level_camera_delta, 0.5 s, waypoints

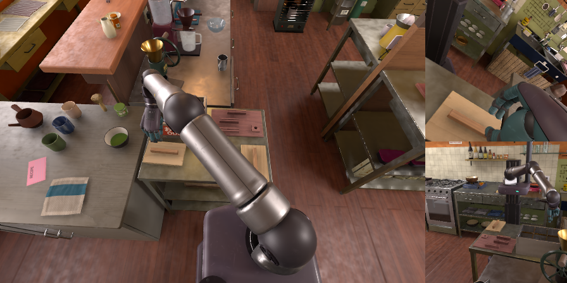R -227 713 470, 0 100 -1, -14 -1 -99, 19, tips 15 30 124, 23 64 126, 6 64 125, -10 40 66, -22 39 60. Camera 849, 0 85 53, 100 0 0

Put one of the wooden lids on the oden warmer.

R498552486500495500499t500501499i500500500m499499500r500500500l500500500
